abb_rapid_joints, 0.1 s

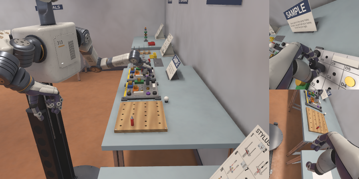R joints 62 113 -65 125 133 -67 -71, 295 -381 255, 0 0 -100, 26 97 0, 39, tips 15 20 124, 24 74 126, 6 74 125, -10 40 66, -22 39 59. L joints -14 42 17 116 9 -90 65, 403 532 58, 2 3 -100, -44 -90 -4, 18, tips 15 -31 123, 24 -63 125, 6 -64 125, -10 -41 63, -21 -39 57. Torso joints 791. Base. Camera 792 -872 589, -31 87 -39, 95 31 -5
T_ROB_R: MoveAbsJ [61.8,113.4,-65.2,125.4,133.3,-67.1,-70.7], vmax, fine, tool0;
T_ROB_R: g_MoveTo 39.5;
T_ROB_R: Set_thumb [15.2,19.6,124.2];
T_ROB_R: Set_index [24.0,74.1,125.6];
T_ROB_R: Set_middle [6.5,73.9,125.0];
T_ROB_R: Set_ring [-10.0,40.2,66.1];
T_ROB_R: Set_little [-21.6,39.5,59.4];
T_ROB_L: MoveAbsJ [-14.2,41.7,16.6,115.9,9.3,-89.8,65.0], vmax, fine, tool0;
T_ROB_L: g_MoveTo 18.1;
T_ROB_L: Set_thumb [15.5,-30.6,123.5];
T_ROB_L: Set_index [23.6,-63.0,124.6];
T_ROB_L: Set_middle [5.7,-64.3,124.9];
T_ROB_L: Set_ring [-9.7,-40.6,63.0];
T_ROB_L: Set_little [-20.8,-39.4,57.0];
Set_torso [791.4];
Set_base [0.0,0.0,0.0];

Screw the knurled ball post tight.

T_ROB_R: MoveAbsJ [61.8,113.5,-65.2,125.5,133.4,-67.1,-70.8], vmax, fine, tool0;
T_ROB_R: Set_thumb [15.3,19.5,124.2];
T_ROB_R: Set_index [23.3,74.1,125.7];
T_ROB_R: Set_middle [6.6,74.5,124.9];
T_ROB_R: Set_ring [-10.1,40.2,66.2];
T_ROB_R: Set_little [-21.4,39.7,59.1];
T_ROB_L: MoveAbsJ [-18.3,43.2,19.2,116.6,13.7,-83.5,59.5], vmax, fine, tool0;
T_ROB_L: g_MoveTo 2.8;
T_ROB_L: Set_thumb [17.5,-54.9,114.0];
T_ROB_L: Set_index [21.5,-49.4,119.9];
T_ROB_L: Set_middle [5.2,-50.7,119.2];
T_ROB_L: Set_ring [-9.7,-40.7,60.6];
T_ROB_L: Set_little [-20.8,-39.4,55.0];
